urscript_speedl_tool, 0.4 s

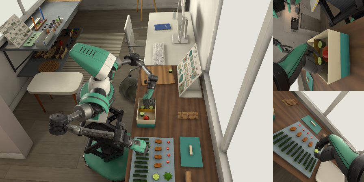R -56 1158 698, 0 100 0, 100 0 9, 11, tips 15 33 125, 24 60 125, 6 60 125, -10 40 66, -21 39 60. L 21 1280 1163, 32 85 -42, 80 0 60, 23, tips 14 -21 125, 15 -73 126, 6 -44 74, -10 -40 66, -22 -39 59. Base. Camera 2214, -5 69 72, 100 7 0

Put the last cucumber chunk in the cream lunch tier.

speedl(in_tool([0.000, 0.000, 0.000, 0.00, 0.00, 0.00]), a=5) # right
rq_move(223) # right
set_thumb([0.000, 0.000, 0.000]) # right
set_index([0.000, 0.000, 0.000]) # right
set_middle([0.000, 0.000, 0.000]) # right
set_ring([0.000, 0.000, 0.000]) # right
set_little([0.000, 0.000, 0.000]) # right
speedl(in_tool([-0.030, 0.038, -0.106, -0.04, 0.00, -0.09]), a=5) # left
rq_move(179) # left
set_thumb([0.002, 0.013, 0.000]) # left
set_index([0.000, -0.012, 0.000]) # left
set_middle([0.000, 0.000, 0.000]) # left
set_ring([0.000, 0.000, 0.000]) # left
set_little([0.000, 0.000, 0.000]) # left
set_base([0.000, 0.000, 0.000])
